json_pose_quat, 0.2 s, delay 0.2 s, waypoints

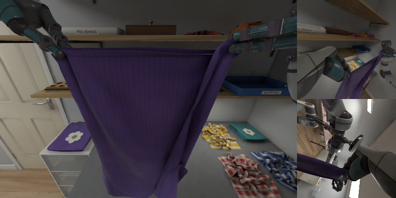R 448 -190 1529, 18 96 -21, -98 20 3, 0, tips 21 48 154, 31 63 155, 7 62 153. L 457 194 1519, -16 -70 -69, -94 32 -10, 0, tips 19 -49 153, 30 -62 155, 3 -61 154. Base. Head 0 26. Camera 174 0 1530, 90 0 -43, 0 -100 0
{"right": {"position": [0.448, -0.190, 1.529], "rotation": [0.478, -0.484, 0.608, 0.409], "gripper": 0.000, "thumb": [0.021, 0.048, 0.154], "index": [0.031, 0.063, 0.155], "middle": [0.007, 0.062, 0.153]}, "left": {"position": [0.457, 0.194, 1.519], "rotation": [0.288, 0.519, -0.760, 0.265], "gripper": 0.000, "thumb": [0.019, -0.049, 0.153], "index": [0.030, -0.062, 0.155], "middle": [0.003, -0.061, 0.154]}, "base": [0.000, 0.000, 0.000], "head": [0.000, 0.449]}

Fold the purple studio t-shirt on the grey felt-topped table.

{"right": {"position": [0.438, -0.190, 1.469], "rotation": [0.461, -0.469, 0.626, 0.419], "thumb": [0.026, 0.087, 0.135], "index": [0.028, 0.036, 0.142], "middle": [0.007, 0.052, 0.148]}, "left": {"position": [0.447, 0.194, 1.459], "rotation": [0.291, 0.515, -0.763, 0.261], "thumb": [0.026, -0.089, 0.134], "index": [0.028, -0.035, 0.141], "middle": [0.007, -0.049, 0.148]}, "head": [0.000, 0.445]}
